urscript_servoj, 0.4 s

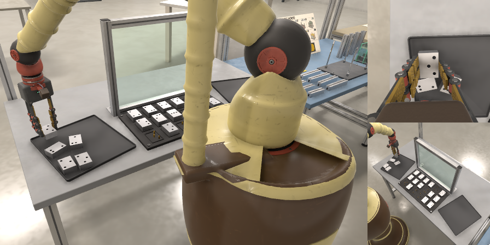R joints -48 53 24 56 0 46 20, 525 552 71, 0 -1 -100, 47 -88 0, 41. Torso joints 358. Base. Camera -433 364 648, 80 -28 -54, -31 -95 4
servoj([-0.8395, 0.9294, 0.4265, 0.9787, -0.0024, 0.8052, 0.3489])
rq_move(175)
set_torso([0.358])
set_base([0.000, 0.000, 0.0000])

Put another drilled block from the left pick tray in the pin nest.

servoj([-0.7740, 0.7113, 0.5452, 1.2131, -0.0011, 0.6708, 0.3346])
rq_move(194)
set_base([0.000, 0.000, 0.0001])
